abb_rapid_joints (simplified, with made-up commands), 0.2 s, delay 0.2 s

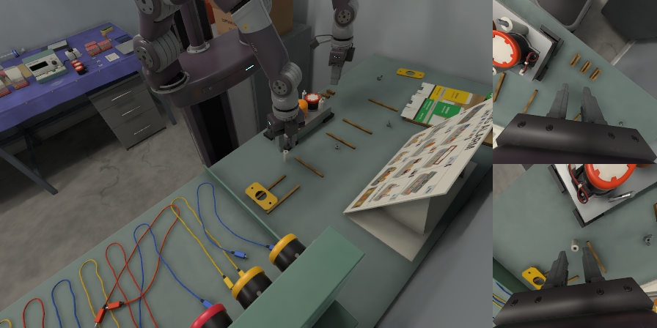R joints -22 30 32 88 1 30 42, 432 -36 78, 0 0 -100, 35 94 0, 29. L joints 25 15 35 110 0 20 -1, 341 321 101, 0 0 -100, -41 91 0, 26. Torso joints 766. Base. Camera 805 -417 618, -56 34 -75, 64 76 -13
T_ROB_R: MoveAbsJ [-22.2,30.2,31.9,88.2,0.6,29.7,42.0], v10, fine, tool0;
T_ROB_R: g_MoveTo 29.1;
T_ROB_L: MoveAbsJ [25.2,14.9,35.2,110.2,0.0,19.8,-0.9], v10, fine, tool0;
T_ROB_L: g_MoveTo 26.4;
Set_torso [766.1];
Set_base [0.0,0.0,0.0];

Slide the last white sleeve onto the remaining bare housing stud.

T_ROB_R: MoveAbsJ [-22.0,30.5,32.0,88.0,0.1,29.3,42.6], v10, fine, tool0;
Set_base [-0.1,-0.1,0.0];
